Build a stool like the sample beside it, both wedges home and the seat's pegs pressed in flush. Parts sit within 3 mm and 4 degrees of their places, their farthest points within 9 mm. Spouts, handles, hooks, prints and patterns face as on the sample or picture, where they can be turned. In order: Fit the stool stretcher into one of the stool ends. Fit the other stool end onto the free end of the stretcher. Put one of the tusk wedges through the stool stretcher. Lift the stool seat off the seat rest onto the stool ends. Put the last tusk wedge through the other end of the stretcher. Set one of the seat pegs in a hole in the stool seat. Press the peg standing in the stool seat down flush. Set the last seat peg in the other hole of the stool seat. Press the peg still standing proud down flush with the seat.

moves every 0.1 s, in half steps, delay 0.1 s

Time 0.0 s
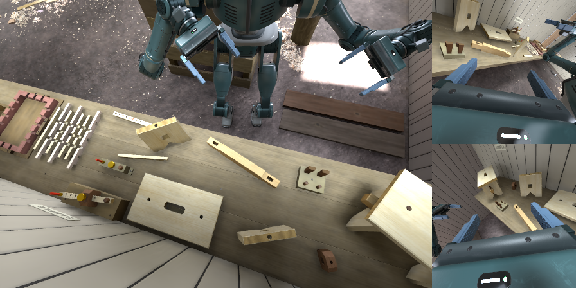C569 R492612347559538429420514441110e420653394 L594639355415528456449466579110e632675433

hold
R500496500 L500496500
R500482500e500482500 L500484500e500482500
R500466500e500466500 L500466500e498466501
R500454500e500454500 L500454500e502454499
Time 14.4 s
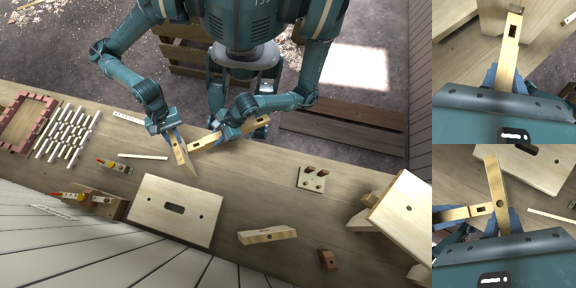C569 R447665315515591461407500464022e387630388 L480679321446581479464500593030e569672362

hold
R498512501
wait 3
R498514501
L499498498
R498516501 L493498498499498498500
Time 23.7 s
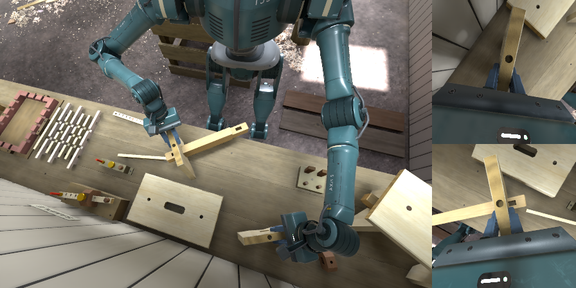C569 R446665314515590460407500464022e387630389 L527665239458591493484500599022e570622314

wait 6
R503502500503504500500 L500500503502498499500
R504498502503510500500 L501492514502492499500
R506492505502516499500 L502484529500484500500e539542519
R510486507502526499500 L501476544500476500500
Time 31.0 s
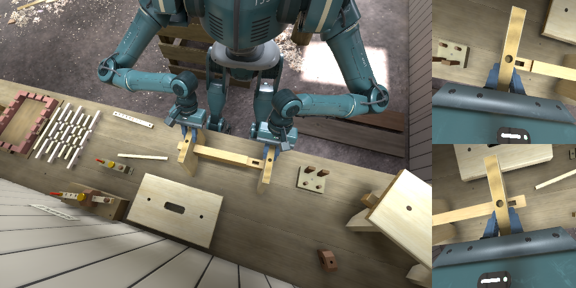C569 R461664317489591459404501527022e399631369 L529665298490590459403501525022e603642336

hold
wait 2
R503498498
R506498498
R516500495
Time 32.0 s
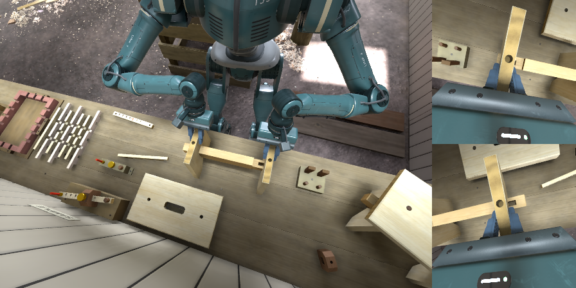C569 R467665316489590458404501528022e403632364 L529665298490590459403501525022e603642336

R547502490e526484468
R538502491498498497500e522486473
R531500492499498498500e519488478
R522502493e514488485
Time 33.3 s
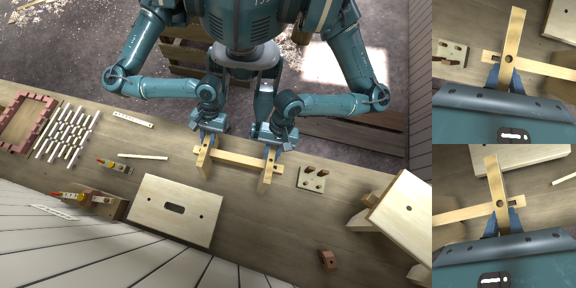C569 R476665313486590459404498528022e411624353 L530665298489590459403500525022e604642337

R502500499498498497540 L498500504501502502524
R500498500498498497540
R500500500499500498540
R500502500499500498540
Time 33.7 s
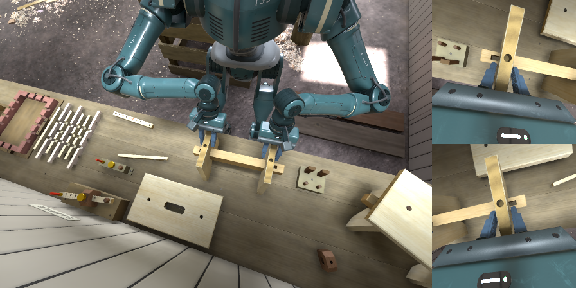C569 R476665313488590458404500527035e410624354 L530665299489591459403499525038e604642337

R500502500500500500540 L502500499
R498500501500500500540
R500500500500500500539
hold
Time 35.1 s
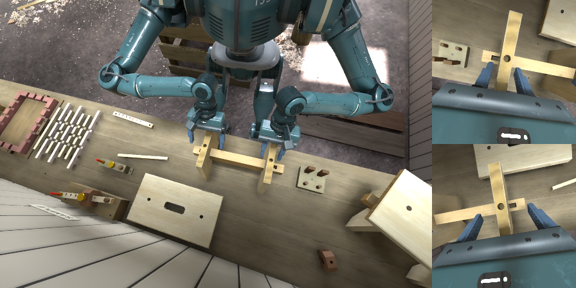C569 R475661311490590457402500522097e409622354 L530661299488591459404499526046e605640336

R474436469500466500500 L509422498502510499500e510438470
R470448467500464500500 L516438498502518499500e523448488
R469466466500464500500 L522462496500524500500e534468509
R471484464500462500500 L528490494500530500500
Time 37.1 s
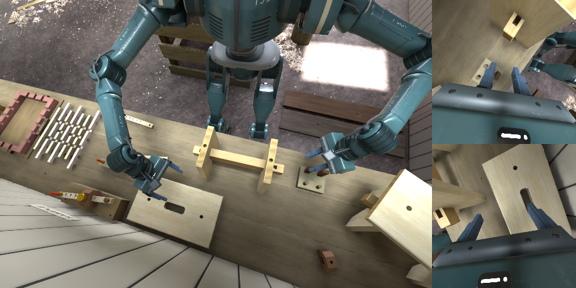C569 R444676278538591482456501410097e401621361 L563668293458591497491500600036e633617354

R480574480498478501500 L536532495500538500500
R486550488500484503500 L535530496500536500500
R492526493501492502500 L532526496500532500500
R495508496 L525518496500524500500
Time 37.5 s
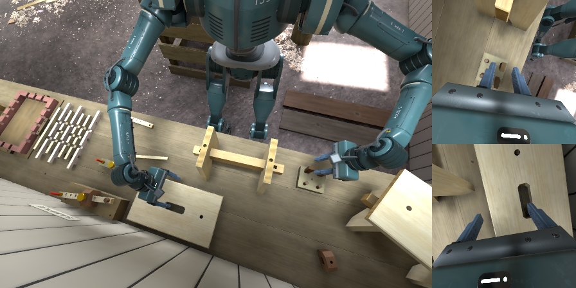C569 R440690275540591488470500405097e410626355 L571675292458590508518499598036e631620353

L516512498500516500500
L509506498
R500500500 L503502500499502498500
hold
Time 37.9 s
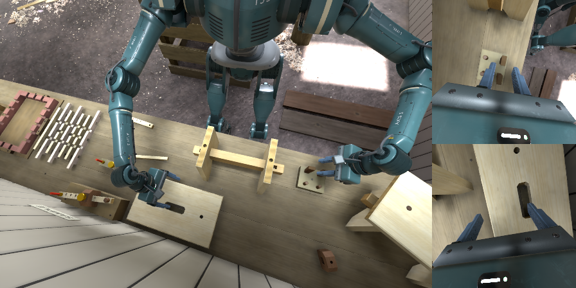C569 R440690274540591488470501405097e411626354 L574677292459590512528499596036e630621352

L500500500
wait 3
L499504498
L494512499498500501500
L491520502
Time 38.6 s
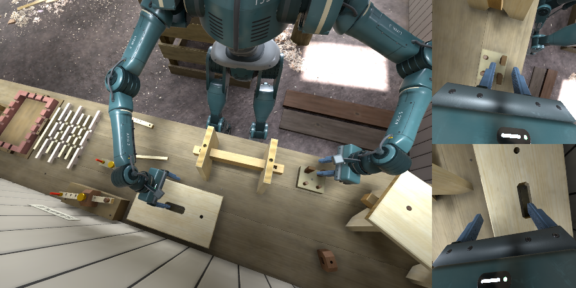C569 R440690274540591488470501405097e411626354 L574678292460591512528500596036e630621352

L485530504
L484534502
L487530502
L492520503
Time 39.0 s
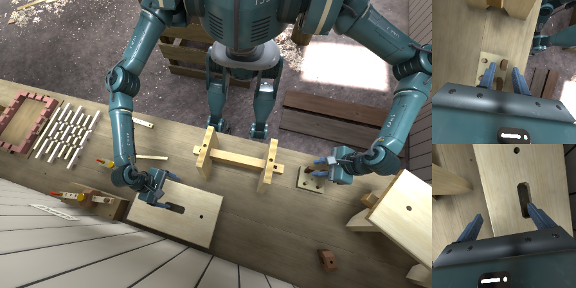C569 R440690274540591488470501405097e411626354 L571683292459591511528500596036e629624352

L496510501
L497504500
hold
L500500500500500500464
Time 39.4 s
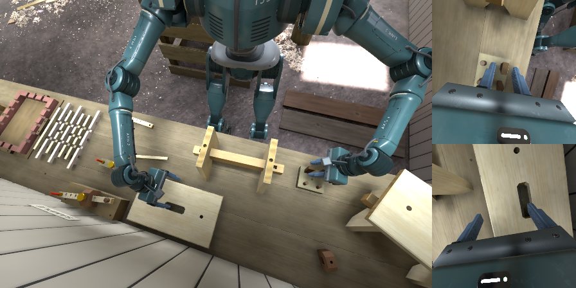C569 R440690274540591488470501405097e411626354 L570686292459591512528500596036e628625351

hold
hold
hold
hold
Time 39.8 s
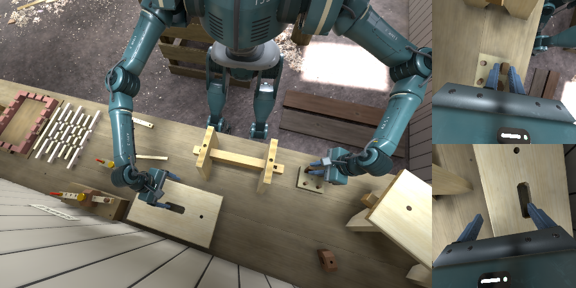C569 R440690274540591488470501405097e411626354 L570686292459591512528500596017e628625351

hold
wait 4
L501500502
hold
hold
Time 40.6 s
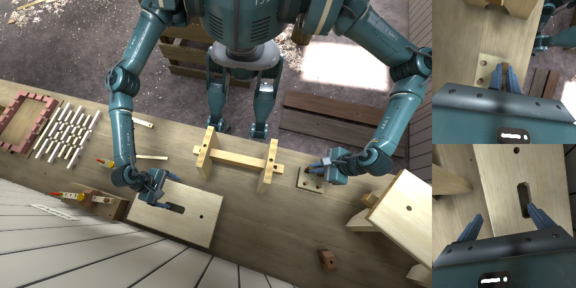C569 R440690274540591488470501405097e411626354 L570686292459591511528500596011e628625351

L500498500
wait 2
L500498500
L500494500
L500480500
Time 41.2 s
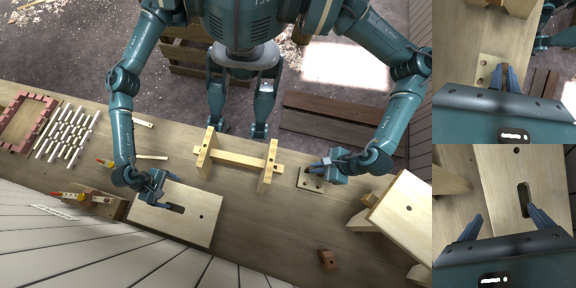C569 R440690274540591488470501405097e411626354 L570686292459591511528500596011e628625351

L497460500
L490438500
L483422500
L470414500500500503500
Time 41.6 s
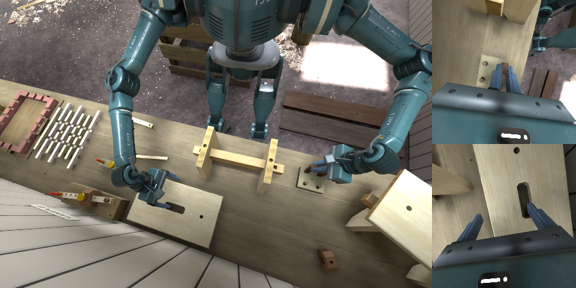C569 R440690274540591488470501405097e411626354 L569678292459591511528501596011e629623351

L454414499
L442418499502498503500
L435424496502498503500
L429436498501498504500
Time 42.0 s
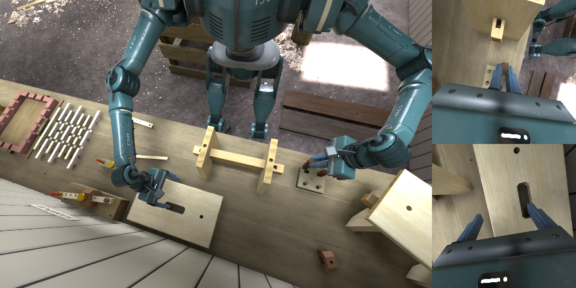C569 R440690274540591488470501405097e411626354 L560659292458590511527501596011e627621347

L427452499501498504500
L426476498501498504500
L429500498501498504500
L446510498501498504500
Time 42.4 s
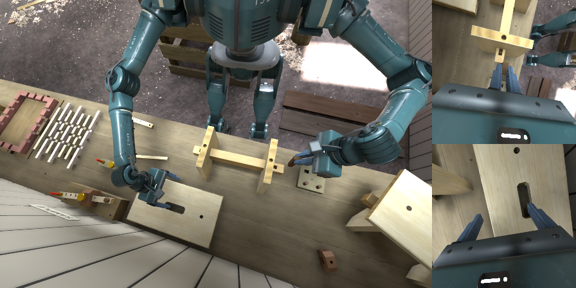C569 R440690274540591488470501405097e411626354 L545649292455589511526501597011e619623338

L464512499
L482508499
hold
hold
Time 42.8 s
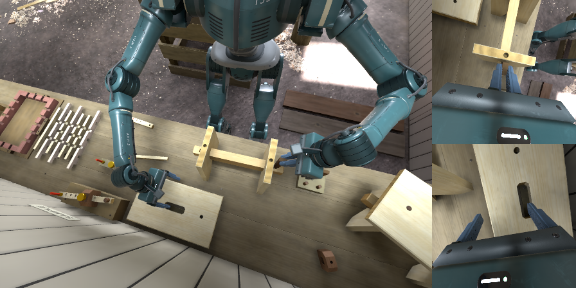C569 R440690274540591488470501405097e411626354 L536651292453588511525501597011e614626334

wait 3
L498502501
L498508501
L497514502503498500500
L497520502
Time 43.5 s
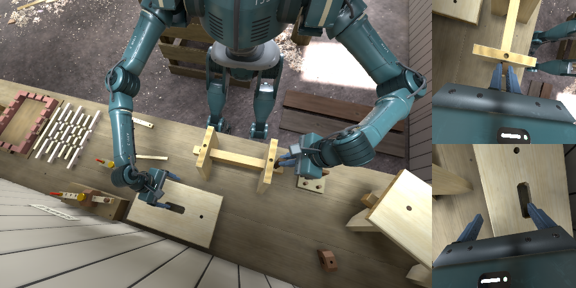C569 R440690274540591488470501405097e411626354 L536652292453588511525501597011e614626335

L497526502
L498528501
L500530500
L500528500
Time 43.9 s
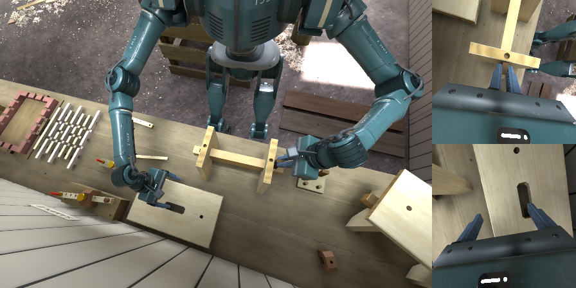C569 R440690274540591488470501405097e411626354 L535657292453587512524500597011e614628335

L500524500
L500514500
L500508500
hold
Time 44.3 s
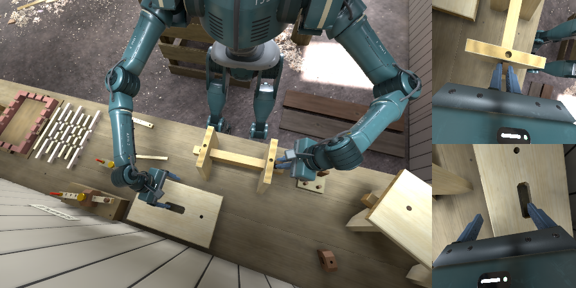C569 R440690274540591488470501405097e411626354 L535661292453587512524500597011e614629336

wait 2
L500504500
L500506500
L500512500
L501516502
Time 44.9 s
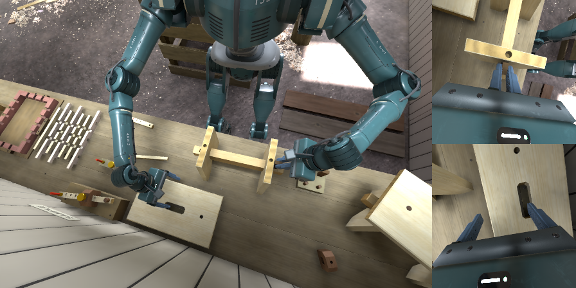C569 R440690274540591488470501405097e411626354 L535661292453587512524500597011e614629336

L501524502
L498530501
L498532501500500497500
L498532501
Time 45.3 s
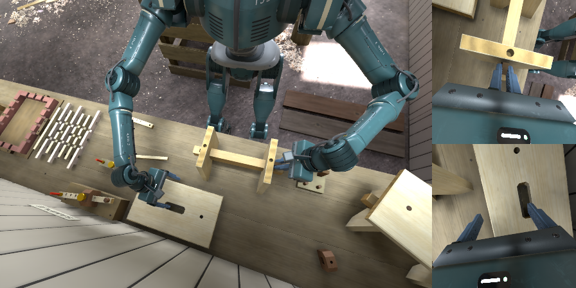C569 R440690274540591488470501405097e411626354 L535666292453587512524500597011e614630337

L500530503
L501528502
L501524502
L500520500
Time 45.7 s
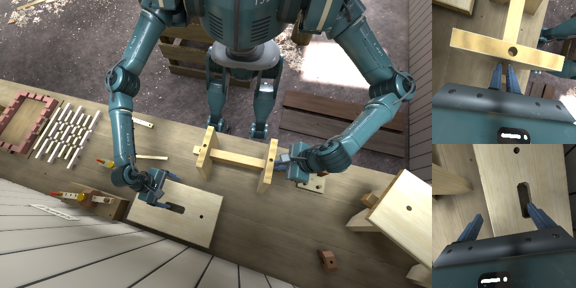C569 R440690274540591488470501405097e411626354 L534671292453588511524500597011e614632338

hold
hold
hold
L501510502
L501506502500500500500
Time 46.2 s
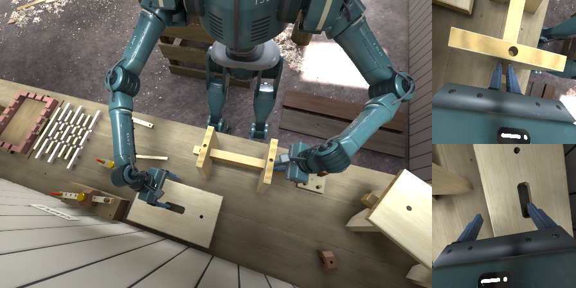C569 R440690274540591488470500405097e411626354 L534671292453588511524500597011e614632338

L501502502
L501498504500500500525
hold
L500498500
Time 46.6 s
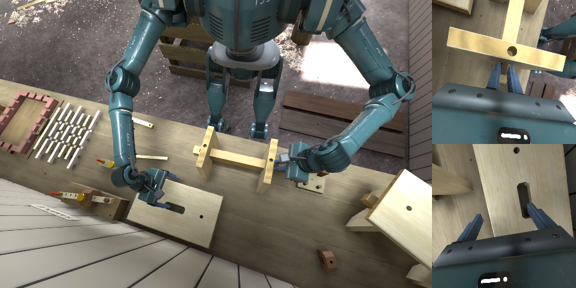C569 R440690274540591488470501405097e411626354 L534671293453588511524500597021e614632338

hold
hold
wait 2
L504498499
L512496499499500496500
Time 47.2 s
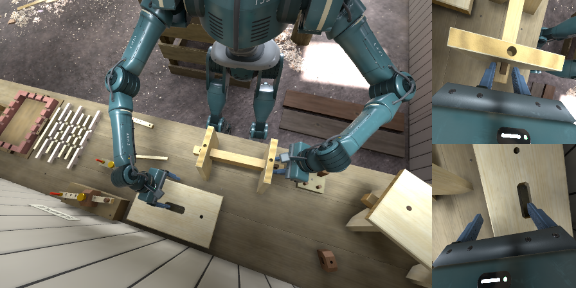C569 R440690274540591488470501405097e411626354 L534671293453588511524500597036e614632338

L534488499497500490500
L558484497496502485500
L585490494494502479500
L602500493492504473500
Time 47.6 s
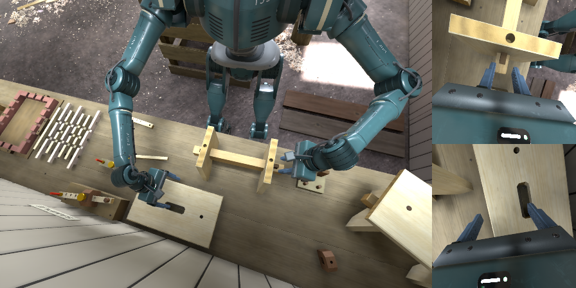C569 R440690274540591488470501405097e411626354 L542669292459591510525500597036e617629339

L612518493491504472500
L611532492491502472500
L606536491492502473500
L595532494494502475500
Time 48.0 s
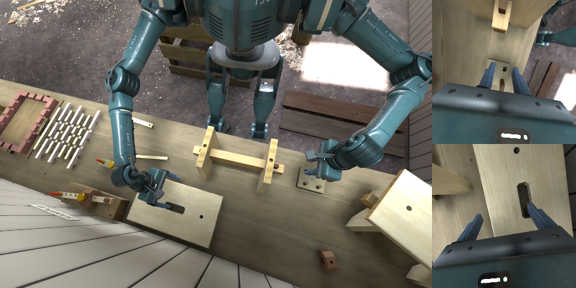C569 R440690274540591488470501405097e411626354 L565672291478598505527501596036e625622345

L569524496496502481500
L542514496496502488500
L519508498
hold
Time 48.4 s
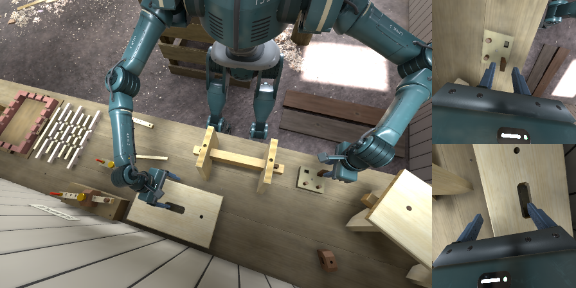C569 R440690274540591488470501405097e411626354 L580677290492600501528501596036e629619349

hold
L500500500
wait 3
R502502499 L500502500
R504510499 L499510498
R507518500498498501500 L499518498
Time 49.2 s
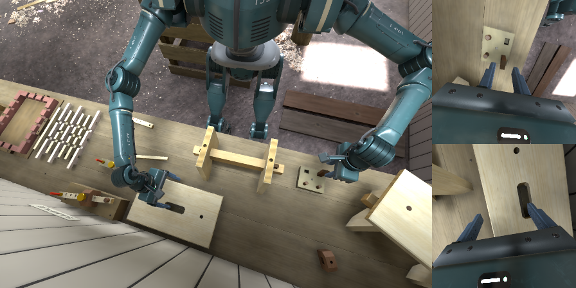C569 R440690274540591488470501405097e411626354 L581678290493600501528501596036e629619350

R510526497 L497528500
R515532496 L497534500
R516536498 L497534500
R515534496 L497530500
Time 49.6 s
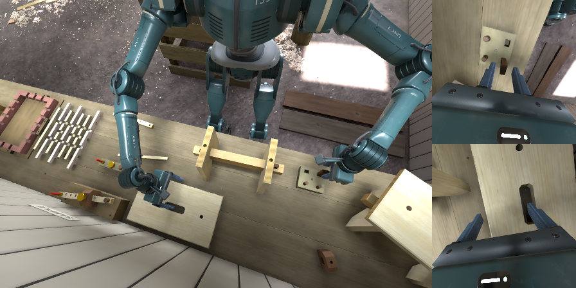C569 R443696274539591488471500404097e414629353 L581684289493600501528501596036e628621349

R509524496 L498518501
R506514498 L500508500
R504508499 L500504500
hold
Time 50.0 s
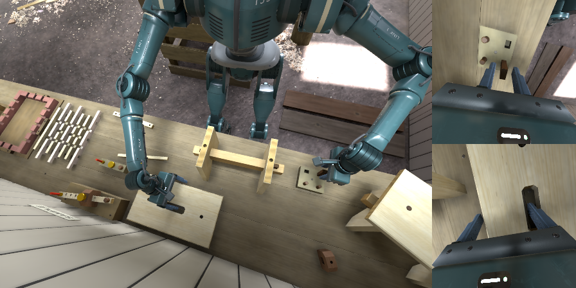C569 R445701273539591488471500404097e418631352 L580687289493600501528501596036e628623349

hold
R500500500500500500460 L500500500502500499464
R500500500500500500460
R500500500500500500460
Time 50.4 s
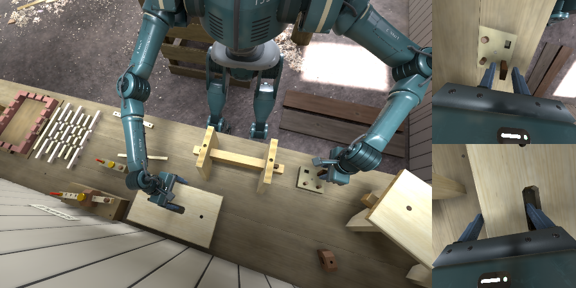C569 R445701273539591488471500404089e418631352 L580688289493600502528500596030e628623349

R500500500499500498460
R500500500499500498490
R500500500500500500490
R500500500500500500490
hold
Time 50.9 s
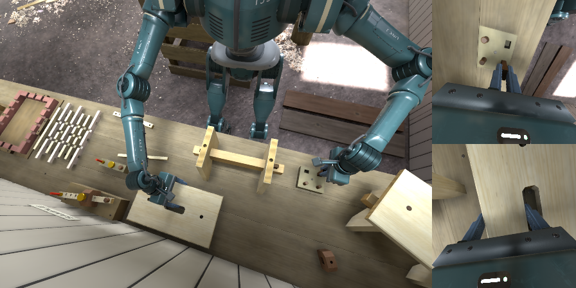C569 R445701273539591488471500404081e418631352 L580688289493600502528500596011e627623349

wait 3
L500496500
L500490500
L499474498
L496454501
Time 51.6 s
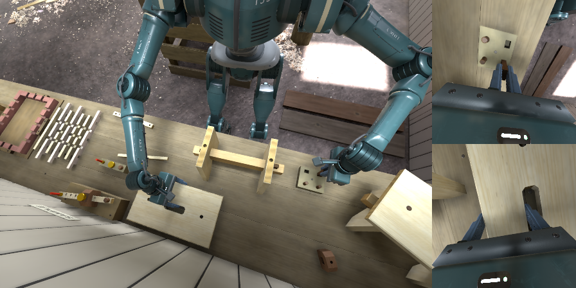C569 R445701273539591488471500404081e418631352 L580686289493600502528500596011e628623349

L487428502
L476414505500498500500
L458414507
L438418511
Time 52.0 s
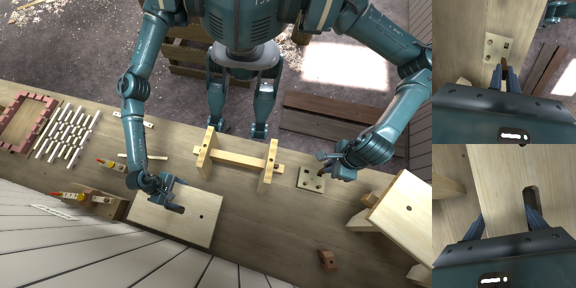C569 R445701273539591488471500404081e419631352 L576670290493600501528501596011e628619348

L427422512
L422424516499500498500
L421426514e458488447
L421426514e454466442
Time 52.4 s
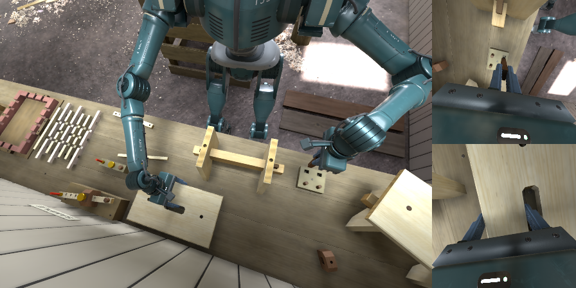C569 R445701273539591488471500404081e418631352 L561653293494600501528501596011e622619339

L419426515502498499500e455450443
L419428515e452438446
L418434514e449434451
L414442515500500500500e444428455
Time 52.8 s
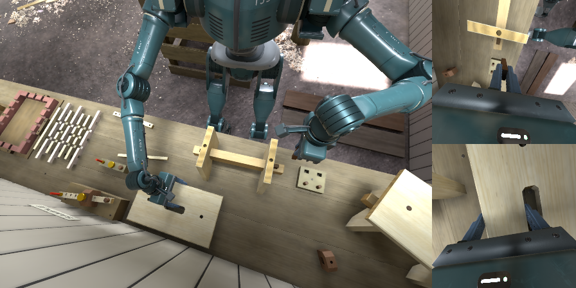C569 R445701273539591488471500404081e418631352 L543638296495600501527500596011e612609327

L408456517e436426461
L402470519499498498500e424442462
L397480519e416464465
L393488520e406478468
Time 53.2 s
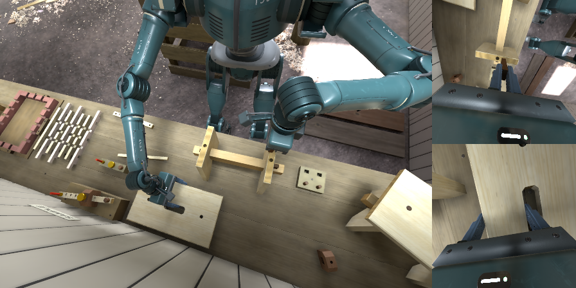C569 R445701273539591488471500404081e419631352 L522629300496600501526500597011e597595318

L393490520500500500500e406462478
L392490519499498498500
L394488519
L392490519
